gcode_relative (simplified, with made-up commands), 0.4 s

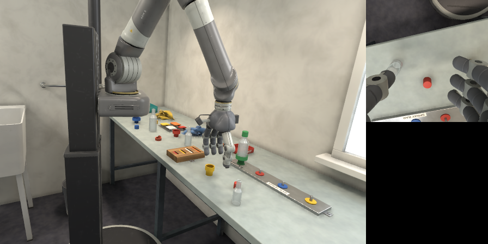R 400 -273 159, 5 2 -100, 0 100 2, 86, tips 0 -62 176, 30 47 178, 0 47 178, -30 47 178. Base. Camera 22 -997 482, 29 92 -25, 96 -28 7

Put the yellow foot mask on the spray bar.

G91 G1 X5.5 Y32.0 Z-11.7 A0.6 B-1.9 C-0.1 S60.8
M100 (thumb) 0.0 12.4 -0.3
M100 (index) 0.0 -5.0 0.1
M100 (middle) 0.0 -5.0 0.1
M100 (ring) 0.0 -5.0 0.1
